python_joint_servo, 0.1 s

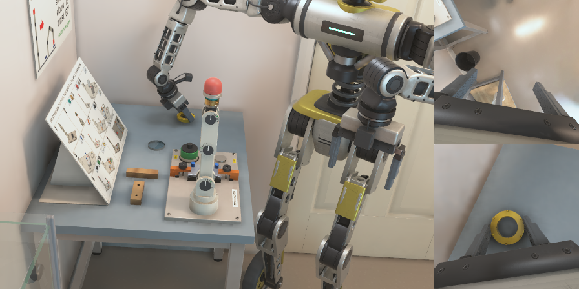R joints 13 88 -83 80 111 -56 0, 49 -536 23, -52 22 -83, 38 92 0, 62. L joints 91 38 -76 77 -93 104 -142, 528 235 353, 0 0 -100, 0 100 0, 110. Torso joints 454. Base. Camera 1469 452 936, -74 -44 -51, -55 83 8
right.servo_j([0.227, 1.542, -1.442, 1.395, 1.938, -0.977, -0.004])
right.gripper.move(0.062)
left.servo_j([1.580, 0.669, -1.331, 1.338, -1.621, 1.811, -2.478])
left.gripper.move(0.110)
torso.move(0.454)
base.move(0.000, 0.000, 0.000)

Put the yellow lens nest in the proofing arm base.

right.servo_j([0.232, 1.622, -1.431, 1.479, 1.940, -0.991, 0.008])
right.gripper.move(0.050)
left.servo_j([1.579, 0.670, -1.331, 1.339, -1.621, 1.810, -2.478])
